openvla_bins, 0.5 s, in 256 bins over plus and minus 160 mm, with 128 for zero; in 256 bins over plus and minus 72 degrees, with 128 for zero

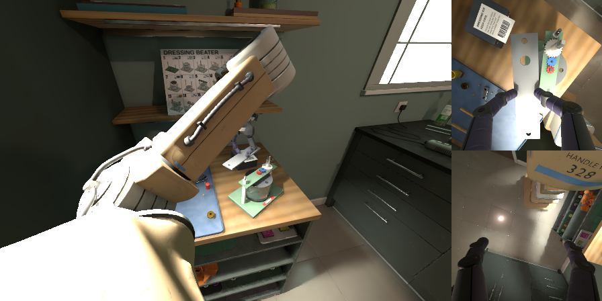R 307 200 -56, 0 86 52, -49 -45 75, 126, tips 0 -74 146, 0 74 147. L 70 8 657, 8 80 60, 76 34 -56, 28, tips 0 20 146, 0 -24 147. Base. Head 61 31. Camera 568, 0 -86 -52

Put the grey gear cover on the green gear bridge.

128 128 128 128 128 128 255 128 128 128 128 128 128 155 121 134 128 137 133 27 128 128 128 128 128 128 128 128 128 128 128
